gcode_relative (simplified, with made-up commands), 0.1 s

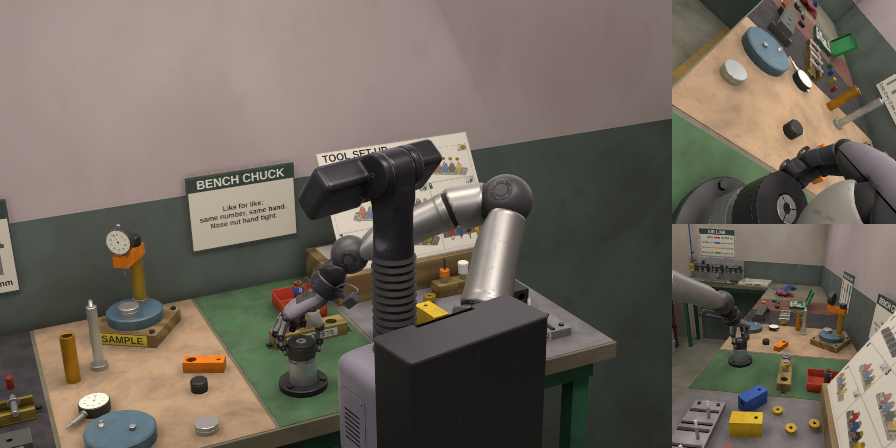R 383 -20 81, 0 0 -100, 51 86 0, 44, tips 12 11 104, 21 67 105, 5 68 105, -9 36 47. Base. Camera -962 700 867, 81 -48 -34, -53 -85 -4

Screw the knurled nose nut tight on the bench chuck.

G91 G1 X0.0 Y0.0 Z0.0 A0.0 B0.0 C0.0 S29.0
M100 (thumb) -2.0 -14.9 7.0
M100 (index) 1.0 7.1 2.0
M100 (middle) 0.4 7.8 3.0
